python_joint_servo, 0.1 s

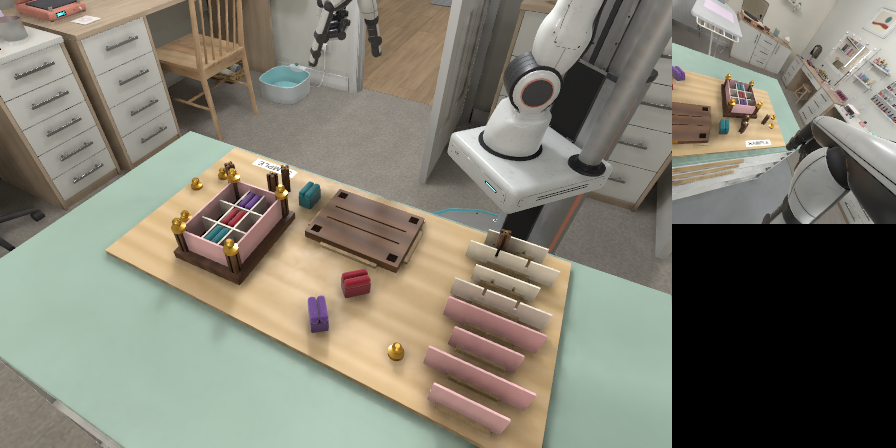R joints 27 -16 114 5 59 -52, 506 -139 254, 0 0 -100, 100 0 0, 94, tips 22 -14 176, 21 142 178, 9 62 106, -14 57 94, -30 55 86. Torso joints 393. Camera 853 740 632, -25 -67 -70, -94 35 1
arm.servo_j([0.474, -0.281, 1.991, 0.093, 1.021, -0.903])
arm.gripper.move(0.094)
arm.move_thumb(0.022, -0.014, 0.176)
arm.move_index(0.021, 0.142, 0.178)
arm.move_middle(0.009, 0.062, 0.106)
arm.move_ring(-0.014, 0.057, 0.094)
arm.move_little(-0.030, 0.055, 0.086)
torso.move(0.393)

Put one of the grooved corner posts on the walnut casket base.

arm.servo_j([0.441, -0.265, 1.978, 0.071, 1.001, -0.846])
arm.gripper.move(0.077)
arm.move_thumb(0.022, 0.001, 0.177)
arm.move_index(0.021, 0.130, 0.178)
arm.move_middle(0.008, 0.062, 0.107)
arm.move_little(-0.030, 0.056, 0.085)
